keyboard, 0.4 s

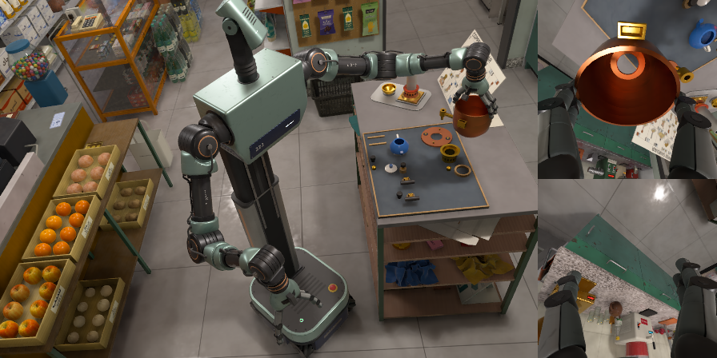R -133 1126 548, 20 96 -21, 73 0 69, 126, tips 0 -75 146, 12 74 147, -12 74 147. L 558 1059 1277, 15 98 14, -69 0 73, 126, tips 0 73 146, 12 -70 147, -12 -70 147. Base. Camera 2268, -14 70 70, 98 19 0

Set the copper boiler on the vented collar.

R> a2 f2 s4 L> a1 r2 s4 x15 B -20 31 3.6
